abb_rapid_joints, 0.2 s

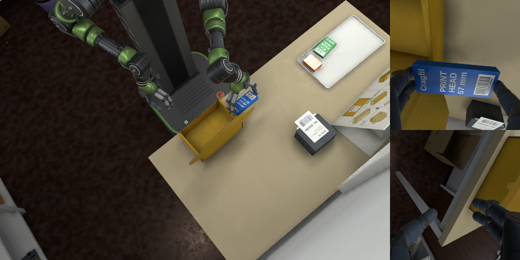R joints -20 -47 125 -20 -74 -2, 267 -217 872, 70 7 -71, 58 52 63, 54, tips 0 -36 145, 12 35 147, -12 35 147. L joints -33 4 102 -37 -108 -57, 498 42 938, 36 -13 -92, -5 99 -16, 114, tips 0 66 146, 12 -65 147, -12 -65 147. Torso joints 727. Base. Camera 948 -308 2334, -33 8 -94, 61 78 -14
T_ROB_R: MoveAbsJ [-19.5,-47.4,124.7,-19.5,-74.3,-2.0], vmax, fine, tool0;
T_ROB_R: g_MoveTo 54.1;
T_ROB_R: Set_thumb [0.0,-36.5,145.4];
T_ROB_R: Set_index [11.5,34.8,146.9];
T_ROB_R: Set_middle [-11.5,34.7,146.8];
T_ROB_L: MoveAbsJ [-32.6,4.3,101.8,-37.3,-107.8,-56.6], vmax, fine, tool0;
T_ROB_L: g_MoveTo 113.9;
T_ROB_L: Set_thumb [0.0,66.2,145.5];
T_ROB_L: Set_index [11.5,-65.0,147.1];
T_ROB_L: Set_middle [-11.5,-64.8,146.5];
Set_torso [726.7];
Set_base [0.0,0.0,0.0];

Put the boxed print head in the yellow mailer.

T_ROB_R: MoveAbsJ [-19.4,-47.4,124.7,-19.5,-74.2,-2.1], vmax, fine, tool0;
T_ROB_R: g_MoveTo 54.7;
T_ROB_R: Set_thumb [0.0,-36.7,145.9];
T_ROB_R: Set_index [11.5,35.1,147.0];
T_ROB_R: Set_middle [-11.5,35.0,146.9];
T_ROB_L: MoveAbsJ [-41.0,7.6,98.2,-36.3,-108.3,-48.5], vmax, fine, tool0;
T_ROB_L: g_MoveTo 99.5;
T_ROB_L: Set_thumb [0.0,54.9,147.8];
T_ROB_L: Set_index [11.5,-55.9,148.8];
T_ROB_L: Set_middle [-11.5,-53.5,148.4];
Set_base [0.2,0.0,0.0];
